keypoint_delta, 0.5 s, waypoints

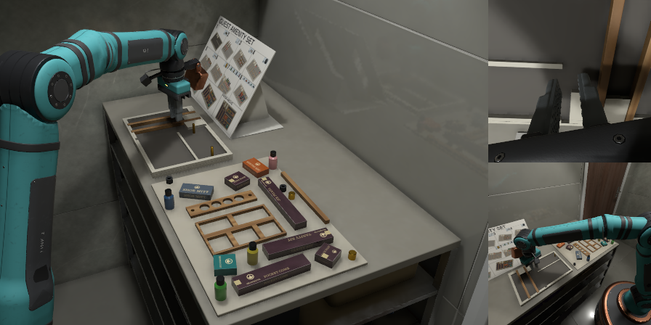R -206 670 1336, 0 100 1, -65 0 76, 20. Camera 744, 0 53 85, 100 -1 0

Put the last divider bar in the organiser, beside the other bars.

R649494354518500522482501477
